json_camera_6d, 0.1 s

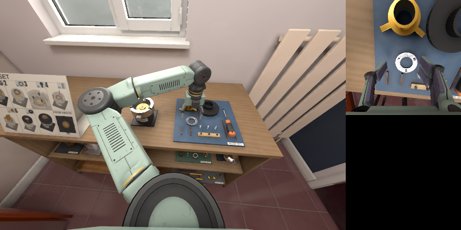R 98 1 622, -1 67 74, 100 -3 3, 79. Base. Camera 521, 0 -67 -74
{"arm": {"position": [0.098, 0.001, 0.622], "rotation": [-0.042, -0.744, 0.666, 0.999, -0.025, 0.035], "gripper": 0.079}, "base": [0.000, 0.000, 0.000]}

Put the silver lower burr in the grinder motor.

{"arm": {"position": [0.106, 0.006, 0.624], "rotation": [-0.042, -0.745, 0.666, 0.999, -0.026, 0.034], "gripper": 0.079}, "base": [0.000, 0.000, 0.000]}
